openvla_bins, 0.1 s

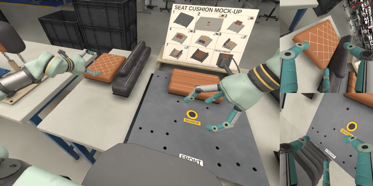R 198 49 395, -44 50 75, 85 51 17, 99, tips 0 -58 146, 50 29 147, -50 28 147. L -264 -152 680, 27 -21 94, 18 -95 -26, 103, tips 0 60 147, 51 -29 147, -51 -30 146. Base. Head 17 46. Camera 523, 0 -69 -72

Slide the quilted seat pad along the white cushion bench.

125 132 128 128 128 128 178 128 128 128 128 128 128 128 128 128 128 135 136 128 127 127 184 128 128 128 128 128 128 128 128 128 128 128 128 128 128
